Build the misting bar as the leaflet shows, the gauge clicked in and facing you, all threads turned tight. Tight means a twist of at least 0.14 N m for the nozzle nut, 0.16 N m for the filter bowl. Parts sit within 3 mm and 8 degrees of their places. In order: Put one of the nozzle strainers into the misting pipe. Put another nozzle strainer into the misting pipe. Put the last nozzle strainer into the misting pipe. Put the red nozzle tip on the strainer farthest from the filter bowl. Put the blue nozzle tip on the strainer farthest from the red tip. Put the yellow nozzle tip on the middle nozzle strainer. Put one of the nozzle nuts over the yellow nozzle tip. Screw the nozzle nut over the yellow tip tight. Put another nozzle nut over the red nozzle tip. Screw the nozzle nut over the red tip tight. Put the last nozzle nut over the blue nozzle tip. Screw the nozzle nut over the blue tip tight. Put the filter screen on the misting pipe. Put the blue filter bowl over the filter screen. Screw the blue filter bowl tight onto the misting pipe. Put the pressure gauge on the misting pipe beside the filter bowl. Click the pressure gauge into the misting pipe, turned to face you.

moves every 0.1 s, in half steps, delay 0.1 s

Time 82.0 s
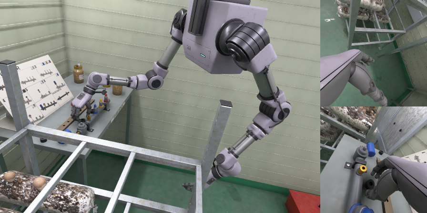C529 R416659483500600500443500418044t515518624i523576625m505576625r489540567l473538560e507605518 L566697434444544570534436569096t515512623i526395624m505394625r484394622l460398603e633586431

R500520500
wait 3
R500500500
hold
hold
Rt500504500i500497500m500497500
Rt500505500i500495500m500495500
Rt500505500
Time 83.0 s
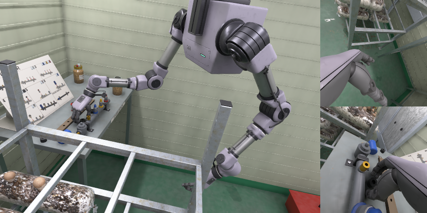C529 R416662483500600500443500418043t515518624i523576625m505576625r489540567l473538560e506605518 L566697434444544570534436569096t515512623i526395624m505394625r484394622l460398603e633586431

Rt500505500i500495500m500495500
Rt500504500i500495500m500495500
Rt500504500m500495500
Rt500504500i500495500m500495500
Rt500504500i500495500m500495500
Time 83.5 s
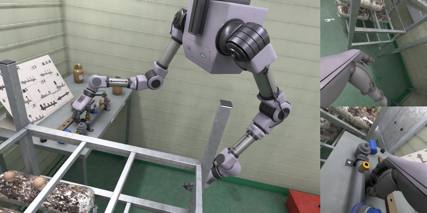C529 R416662483500600500443500418028t515525624i522568625m505568625r489540567l473538560e506605518 L566697434444544570534436569096t515512623i526395624m505394625r484394622l460398603e633586431

Rt500505500m500495500
Rt500500499m500501500
Rt500506498m500498499r500500499l500500499
Rt501511497i500496499m500496498r500500497l500500497
Rt501515496i500495498m500493497
